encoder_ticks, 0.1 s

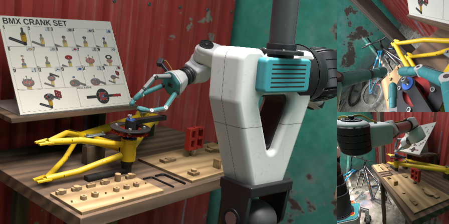R joints 68 54 -57 100 138 -67 99, 550 -53 217, -14 93 -34, 31 -28 -91, 22, tips 0 -17 200, 15 8 199, -15 8 200. Torso joints 308. Base. Camera -675 800 531, 76 -61 -22, -60 -79 11
2820,2666,1395,3183,3618,1287,3176,22,0,-17,200,15,8,199,-15,8,200,308,0,0,2048

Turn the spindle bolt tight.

2917,2641,1371,3254,3445,1228,3131,22,0,-18,200,15,8,199,-15,9,200,308,0,0,2048
